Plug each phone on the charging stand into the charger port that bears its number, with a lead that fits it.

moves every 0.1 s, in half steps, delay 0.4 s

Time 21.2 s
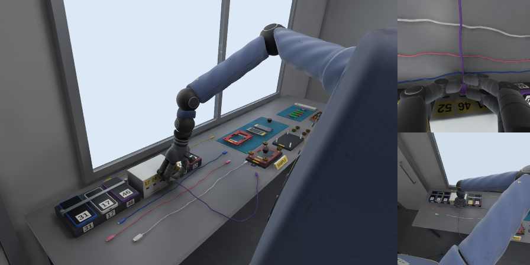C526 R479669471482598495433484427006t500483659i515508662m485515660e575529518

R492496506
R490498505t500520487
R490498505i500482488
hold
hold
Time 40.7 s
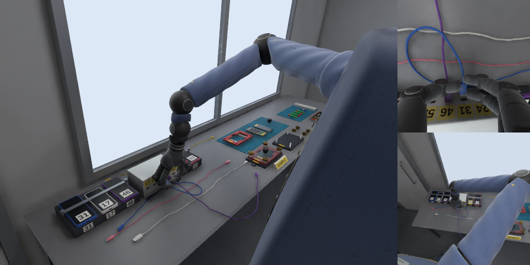C526 R475669462483599501431489429006t500483659i515507661m485515660e569537517

R495500502
hold
hold
hold
hold
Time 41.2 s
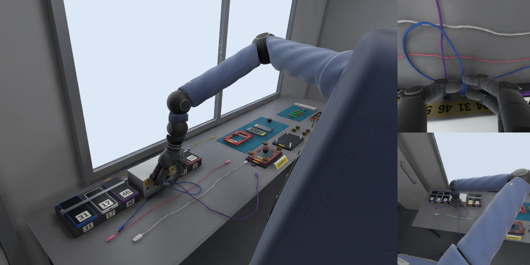C526 R473669464483599500431489428006t500483659i515507661m485515660e568537517

hold
hold
hold
hold
hold
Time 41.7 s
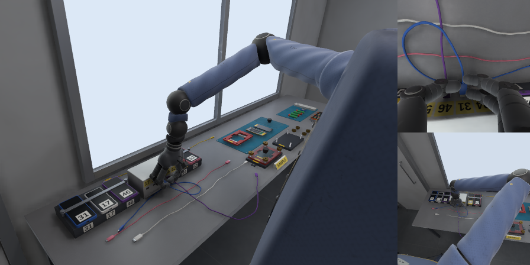C526 R473669464483599500431489428006t500483659i515507661m485515660e568537517

hold
hold
hold
hold
hold
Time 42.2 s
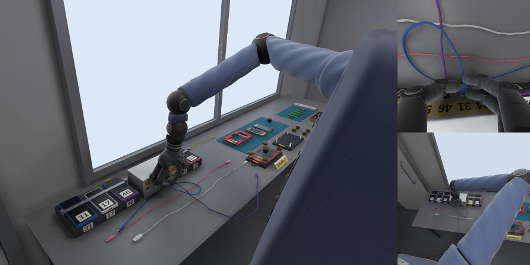C526 R473670464483599500431489428006t500483659i515507661m485515660e568537517

hold
hold
R496498501t500507496i500493496m500495497
R494498504t500513493i500488493m500490495
R492498506t500519488i500483489m500485491
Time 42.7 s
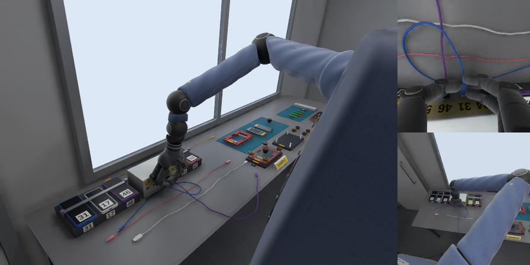C526 R473670464483599500431489428006t500483659i515507661m485515660e568537517

R492498506t500520488i500482489m500484491
R492498506500498500500i500482488
R490498505m500483490
R492500506i500482488m500482490
R492500504
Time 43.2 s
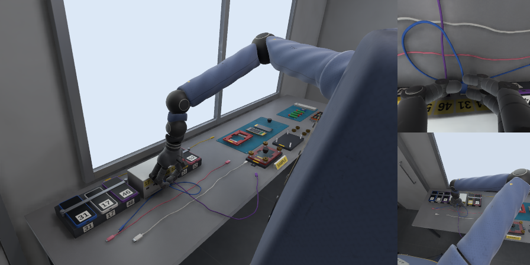C526 R472669464483599501431489428004t500485658i515506661m485516660e567537517

Rt500519488
hold
hold
hold
Ri500482488
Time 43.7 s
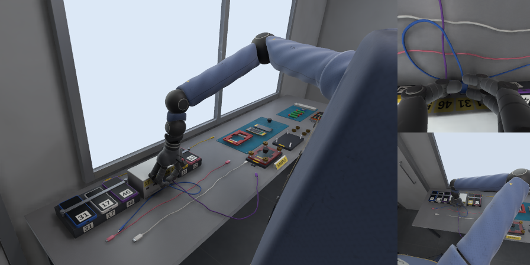C526 R472669465484599501432489428003t500485658i515506661m485516661e567537516

hold
hold
R495500502t500514491i500489491m500487492
R496500501t500503497i500503496m500497496
R499500496504498499500t500494501i500513498m500503499
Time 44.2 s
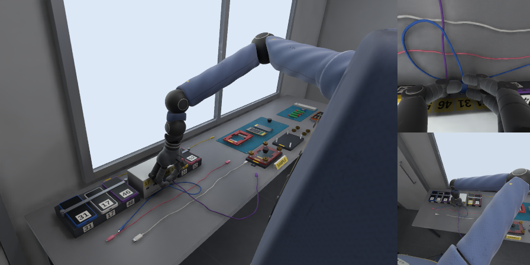C526 R472669465484599501432489428003t500485658i515506661m485516661e567537516

R505500493507496498500t500493501i500513498m500505499
R508498488510496497500t500492502i500511500
R510498484510496497500t500493502i500504501
R503498480t500495501
R496496482t500500499
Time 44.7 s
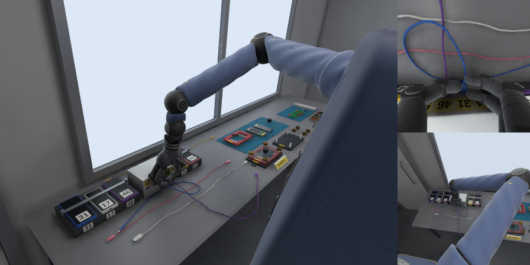C526 R472669465485599503432492427012t500482657i515516659m485518659e565537516

R493496491t500502499
R489498502m500499500
R487498506
R484496509t500502500e496498499
R483496511502498501500e496496499
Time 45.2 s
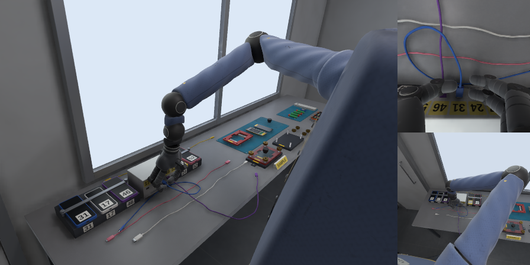C526 R472669461486599507434496425021t500477658i515520660m485521660e560536514

R480496514t500502501e498500499
R478496515e500502500
R478494514e502500501
R487494508e506500502
R496494501e509496503
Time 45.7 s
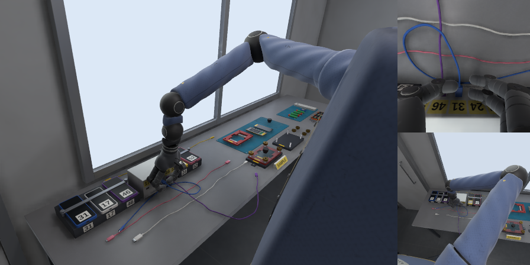C526 R472670462487599507434496425019t500478658i515520660m485520660e559536514

R504492495500498500500
R510488489499498497500t500501501
R517476487496498492500
R519464488496500488500t500499500
R515464488496500488500
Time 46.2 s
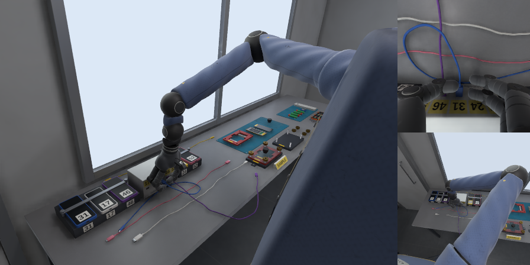C526 R472669462486599507433496426019t500479659i515520660m485520660e559535514

R510474491495500490500
R504486495498500493500
hold
hold
hold
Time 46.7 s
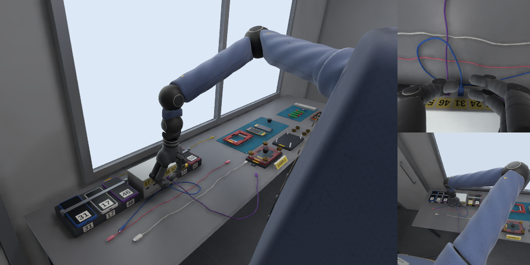C526 R476662460495600503433499426019t500478659i515520660m485520660e559531513

R495486490500494500500t500501500
R488474481500486500500t500503498i500498499m500499499e489482494
R481468470500478500500t500501500i500499500m500500501e479474488
R475470462500472500500t500502499i500498499m500499500
R473480457500468500500t500503499i500498499m500498500
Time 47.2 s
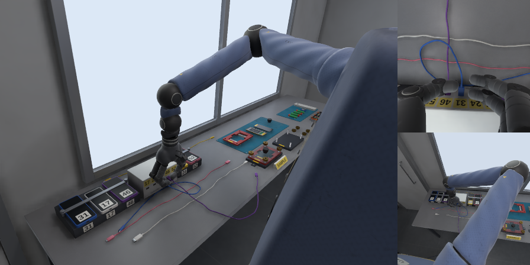C526 R476661459496600503435500424019t500478659i515520660m485520660e558530513

R471490456500466500500t500499500i500500501m500499500
R470496453500464500500t500499501i500500501
R470498453500464500500t500498501
R469498455500466500500e455496476
R469498455500466500500
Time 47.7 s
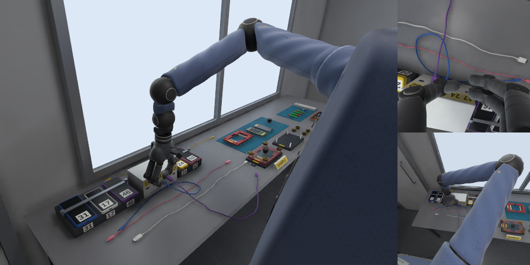C526 R469655449495600502458500409014t500482658i515518659m485518660e549524508

R470498453500464500500
R470498453500464500500
R469498455500466500500
R469498455500466500500
R470498453500464500500e457496470
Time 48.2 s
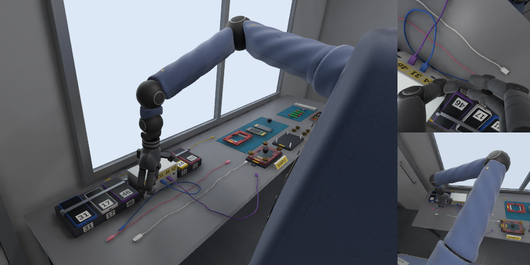C526 R460655437495600500491500400016t500480659i515519660m485518660e536523502

R470496453500464500500e461490472
R470496453500466500500e463494472
R470498453500466500500e460502469
R469498455500466500500e462498470
R469498455499466502500e464496468
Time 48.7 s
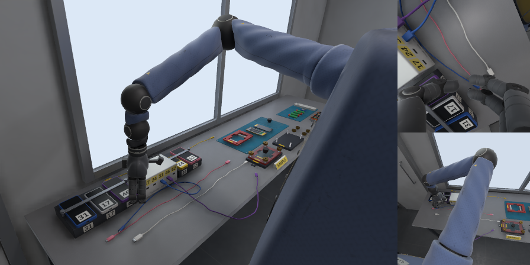C526 R451655425496600498525499403016t500480659i515519660m485518660e524521493

R470500453499464502500
R471504456500466500500
R473522461500470500500
R477546464500474500500
R481562470499478502500
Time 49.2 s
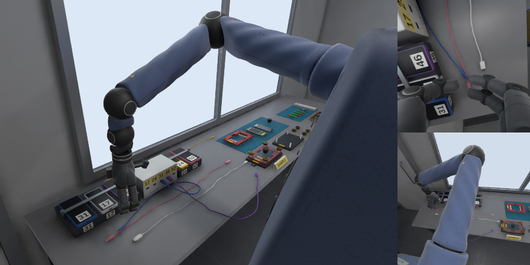C526 R443656413497600497556499417016t500480659i515519660m485518660e513520483

R486568478501484503500
R494556487e480538484
R498536495500498500500
R501516496500498500500
hold
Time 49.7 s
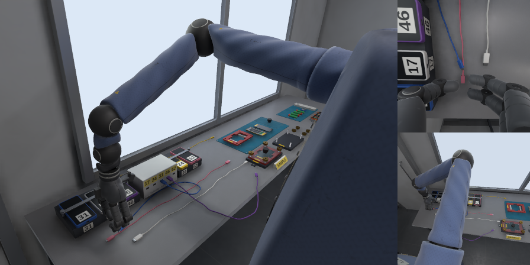C526 R437669405498600496574499433016t500480659i515519660m485518660e503529475

hold
hold
R497510501502500505500
R497522503506502508500
R499526502506502508500
R500522500
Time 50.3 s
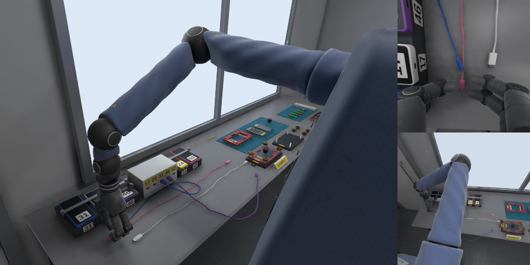C526 R436674404498600496575499434016t500480659i515519660m485518660e502532474

R503514499
hold
hold
Ri500501500
hold
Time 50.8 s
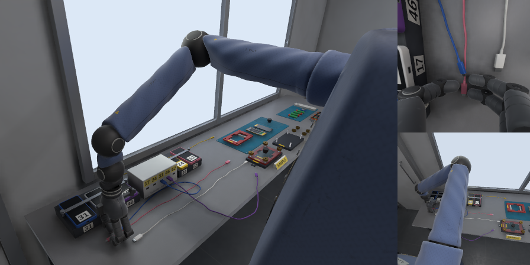C526 R436680405493600499574505433016t500480659i515519660m485518660e501536474

hold
hold
R501500496
hold
Ri500501501
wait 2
Rt500505500i500496501m500495500
R498500499
Rt500505500i500496501m500495500
Rt500504500i500496500m500495500
Rt500499500i500496501m500500501
Ri500496501m500501500
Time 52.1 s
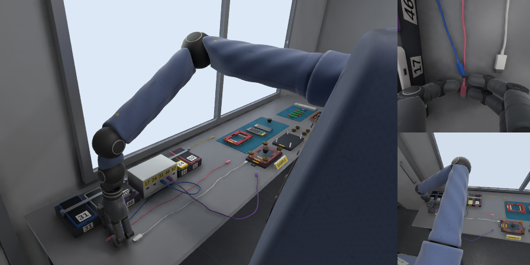C526 R436681405493600499574505433012t500482659i515517660m485516660e501536474

Ri500496501
Ri500495500
Ri500495500
Ri500495500
Rt500501500i500499501
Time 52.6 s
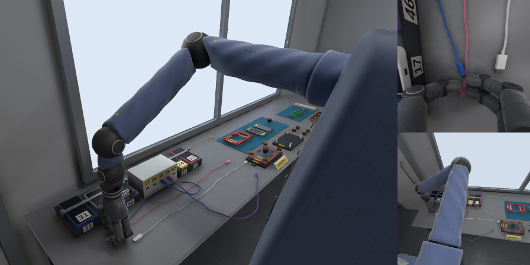C526 R436681405493600499574505433006t500484659i515510660m485514660e501536474

Rt500503499i500500499m500498499
Rt500505498i500499499m500497499
hold
hold
hold
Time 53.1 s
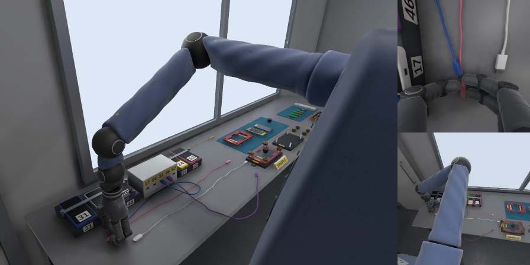C526 R436681405493600499574505433005t500483659i515505660m485515660e501536474

R504496495
R510490489
R511484487m500496499
R510478489m500497499
R505474493
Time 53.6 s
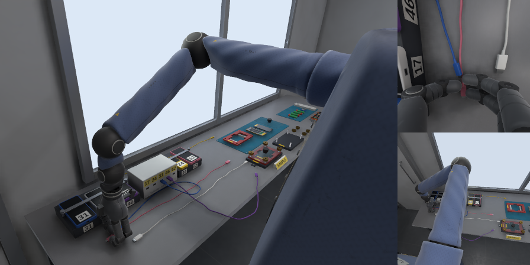C526 R436681405493600499574505433003t500485658i515506660m485515660e501536474

R501472496e501478498
R501478496e501480498
R499488497e499494497
R499496497e501504503
hold
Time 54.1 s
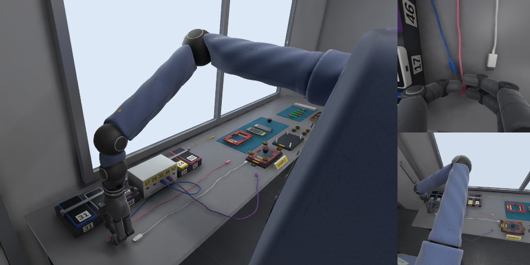C526 R438676404493600499574505433003t500485659i515506660m485514661e502532474

hold
hold
hold
hold
hold
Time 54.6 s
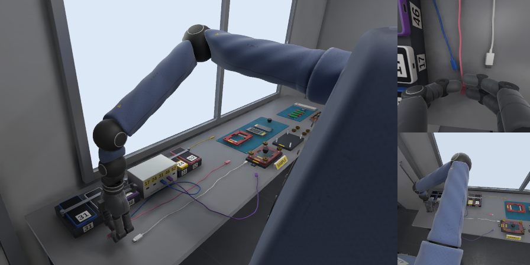C526 R438674403493600499574505433003t500485659i515506660m485514661e502530474

hold
hold
hold
hold
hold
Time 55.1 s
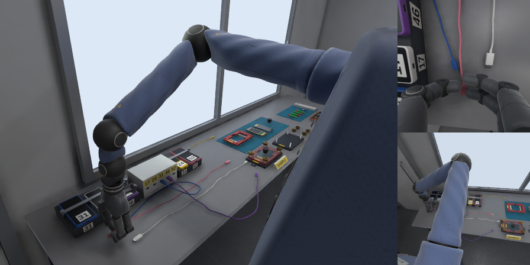C526 R438674403493600499574505433003t500485659i515506660m485514661e502530474

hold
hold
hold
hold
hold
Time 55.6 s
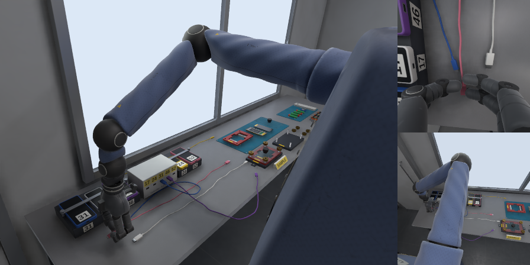C526 R438674403493600499574505433003t500485659i515506660m485514661e502530474

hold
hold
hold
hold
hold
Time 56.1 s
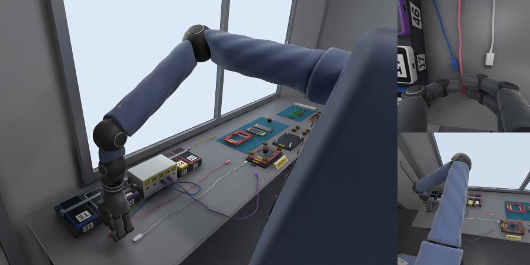C526 R438674403493600499574505433003t500485659i515506660m485514661e502530474

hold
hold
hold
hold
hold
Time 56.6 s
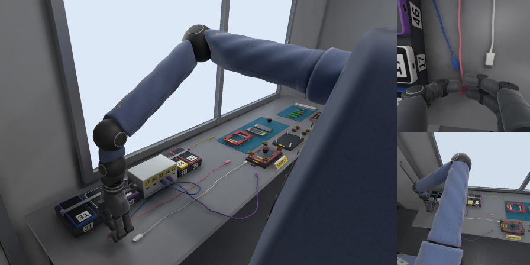C526 R438674403493600499574505433003t500485659i515506660m485514661e502530474

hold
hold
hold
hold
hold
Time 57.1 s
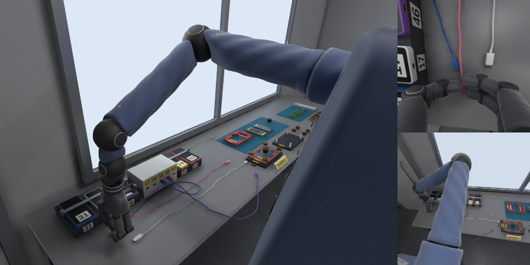C526 R438674403493600499574505433003t500485659i515506660m485514661e502530474

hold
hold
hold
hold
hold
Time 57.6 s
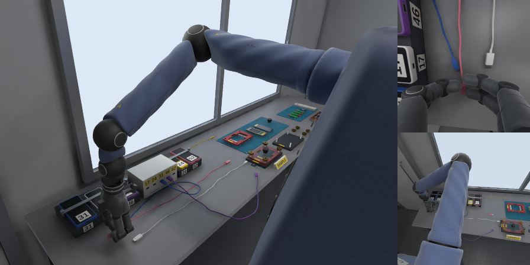C526 R438674403493600499574505433003t500485659i515506660m485514661e502530474

R504480501t500504498i500497498m500496498
R507460505502502501500t500505498
R514438509502506501500
R522424516500512500500i500496498m500496498
R536422532499518502500t500505497m500495498e550450539
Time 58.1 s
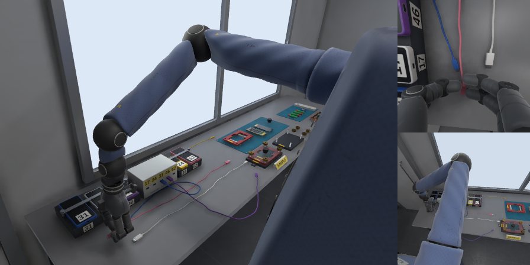C526 R438672404493600499574505433003t500485659i515506660m485514661e503529475

R550434545501526503500t500506496i500495498e560454547
R560458553501532503500e564476552
R565482557501534503500m500495498e567492556
R567494562501534503500e567498551
R567498562501534503500t500507496e567502549
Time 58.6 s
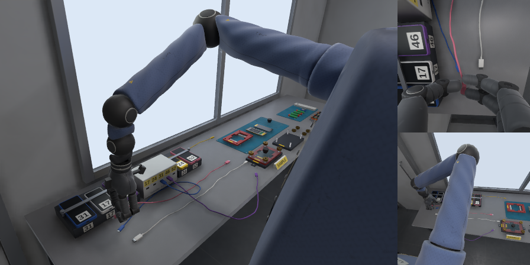C526 R447654411490600501563507423002t500485659i515506660m485513660e514516484

R568498560501534503500e570504548
R570500561504536501500e569504545
R570498561504536501500e570502542
R566498559503534503500e571500538
R567498562503534503500e571500533
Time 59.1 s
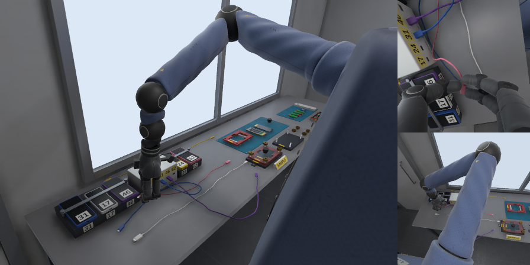C526 R465652429488599505535509407002t500485659i515505660m485513660e533515498

R567498562504536501500
R562498564504536501500
R559498567504536501500e573502528
R554496570504534501500e570500523
R551496573506534500500e569502522
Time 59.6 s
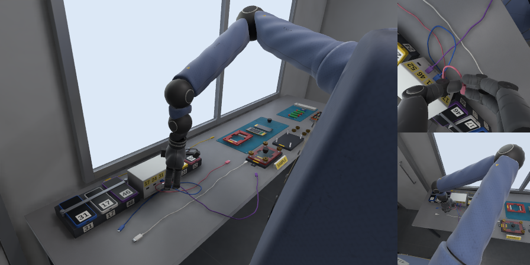C526 R484652447488598512501512401001t500485659i515505660m485513660e553514508

R548498574506536500500e570504523
R545498577504536501500e569502516
R544498579504534499500
R545498577506534500500
R542500574506534500500
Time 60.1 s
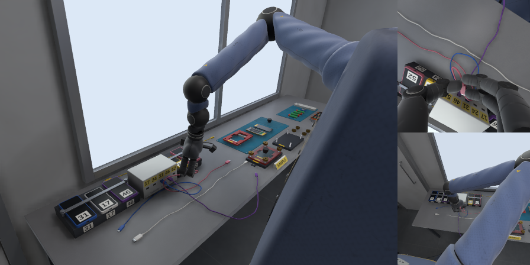C526 R499652467491598519467515407001t500485659i515505660m485513660e573515515

R541510572504532499500e550512509
R533534558504528499500e531522509
R523556544504522499500e512536508
R510564533504514499500
R497556527502508501500
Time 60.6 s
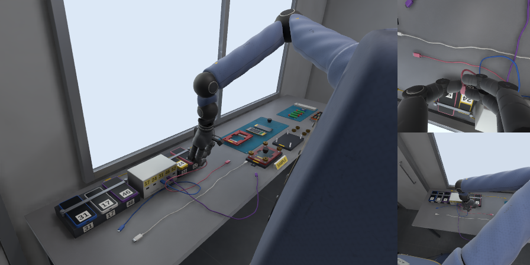C526 R512653489498597524439518423002t500485659i515505660m485513660e591516519

R488536523
R483514517502500501500e499528504
R488502509e505520504
Re508510503
hold
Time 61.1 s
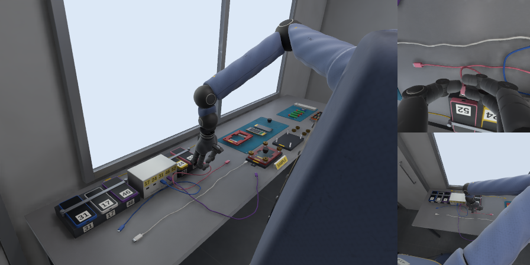C526 R513668500501597526430519432001t500485659i515505660m485513660e590525520

hold
hold
R499496496
hold
R499494497
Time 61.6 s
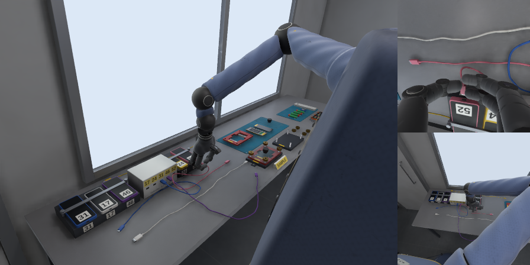C526 R512669501501596526430520432001t500485659i515505660m485513660e590527521

R499496497
hold
hold
hold
hold
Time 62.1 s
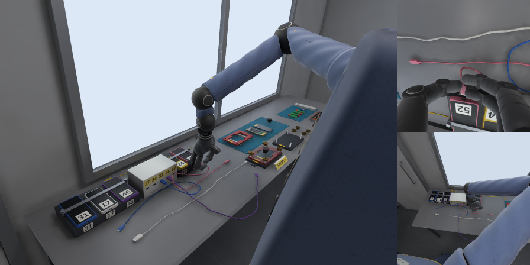C526 R512669501501596526430520432001t500485659i515505660m485513660e590527520

hold
hold
hold
hold
hold
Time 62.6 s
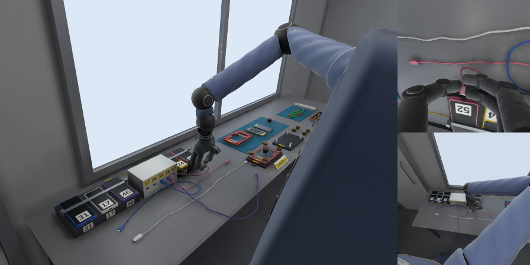C526 R512669501501596526430520432001t500485659i515505660m485513660e590527520

hold
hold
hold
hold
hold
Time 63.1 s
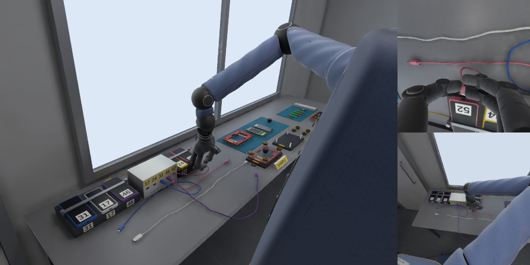C526 R512669501501596526430520432001t500485659i515505660m485513660e590527521

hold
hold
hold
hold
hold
